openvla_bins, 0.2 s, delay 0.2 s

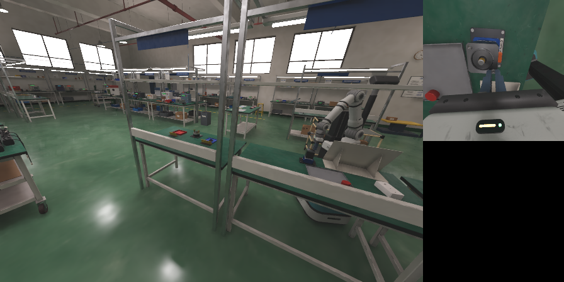R 1012 73 1377, -4 93 37, 36 -33 87, 7. Base. Camera 1492, 3 -93 -37

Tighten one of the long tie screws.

127 127 130 132 44 95 52 128 128 128
